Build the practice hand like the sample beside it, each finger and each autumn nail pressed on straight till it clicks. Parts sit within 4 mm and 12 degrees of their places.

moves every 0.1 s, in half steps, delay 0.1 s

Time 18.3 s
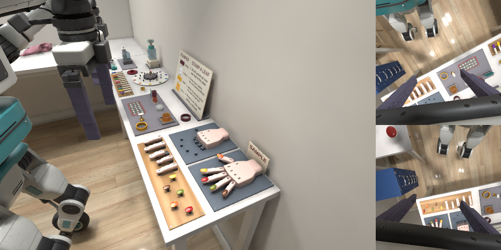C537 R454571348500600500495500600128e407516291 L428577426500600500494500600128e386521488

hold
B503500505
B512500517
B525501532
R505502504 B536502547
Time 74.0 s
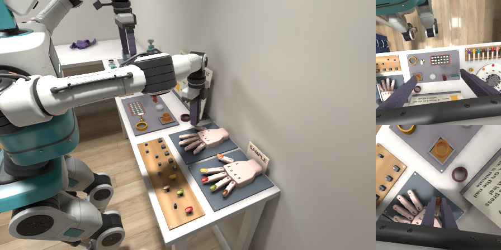C537 R511633430499600500556500583015e484549361 L442578473500600500455500589128e379521512

hold
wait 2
R499502498
R499504498
R500506500
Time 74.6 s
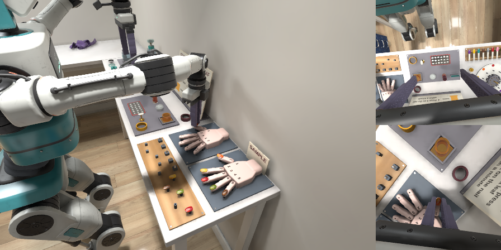C537 R511634429500600500556500583015e485549361 L442578473500600500455500589128e379521512

R500508500
R500510500
R500514500
R500516500
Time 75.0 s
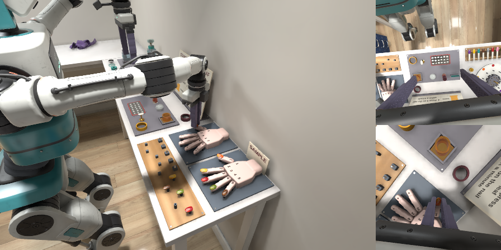C537 R511635429500600500556500583015e485550361 L442578473500600500455500589128e379521512

R500520500
hold
hold
R499508498
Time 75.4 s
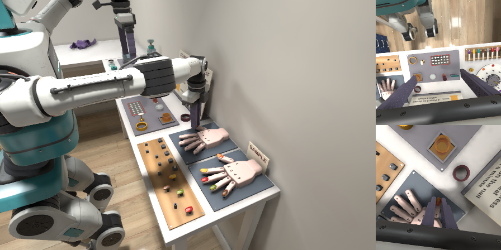C537 R511636429500600500556500583015e485551361 L441577473500600500455500589128e379521512

R499500498
hold
R500498500
hold
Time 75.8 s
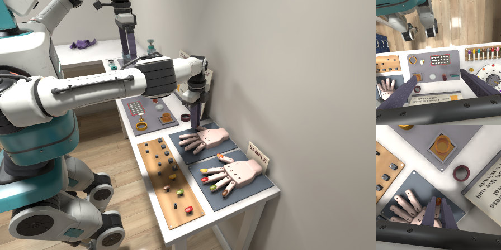C537 R511636429500600500556500583015e485551361 L442578473500600500455500589128e379522513

hold
R500498500500500500510
R500498500500500500509
hold
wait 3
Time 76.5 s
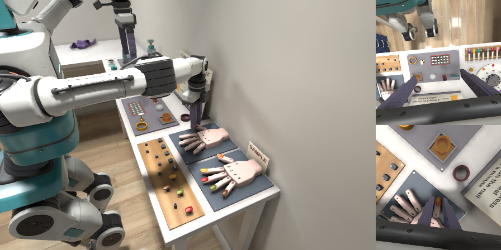C537 R511636429500600500556500583024e485551361 L442578473500600500455500589128e379521512

R499498498
R499486498
R498474497500498500500
R492468475500484500500
R483472447500470500500
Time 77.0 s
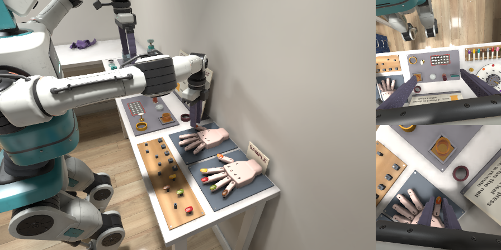C537 R511633429500600500556500583024e485549360 L442578473500600500455500589128e379521512

R479484429500464500500
R476494421500462500500
R474500418498462501500
R474500418498462501500e497488420
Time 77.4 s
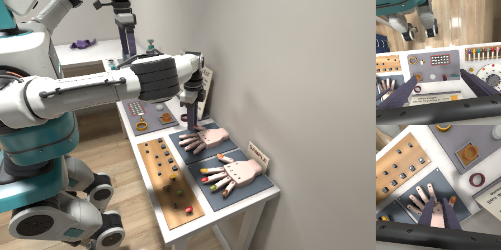C537 R507629415500600501533499594024e487545343 L442578473500600500455500589128e379521513

R474500418498462501500e493490421
R474500420498462501500e489494423
R475502419498464501500
R474502418498464501500
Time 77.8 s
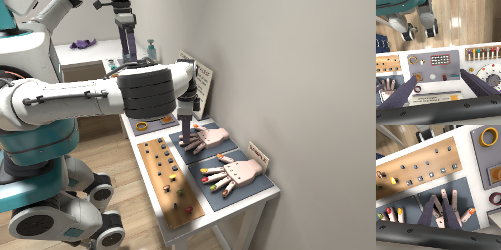C537 R501629397501600501504499600024e485543325 L442577473500600500455500589128e379521512

R474500418498462501500
R475500419498462501500
R475502419498462501500
R475504422498466501500
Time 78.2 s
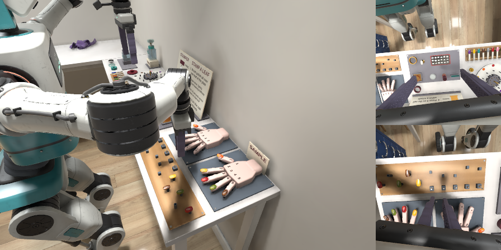C537 R495629379500600500475500597024e480544307 L442578473500600500455500589128e379521513

R478510432498480501500
R482520443
R488522463
R494516482500500500500
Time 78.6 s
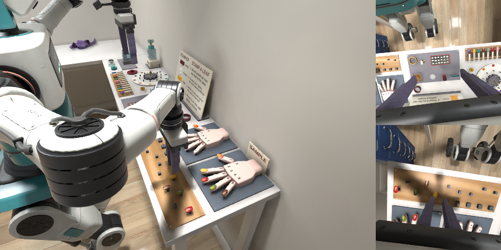C537 R491631363500600500460500592024e471548292 L442578473500600500455500589128e379521513

hold
R499502498
hold
hold
R502508499
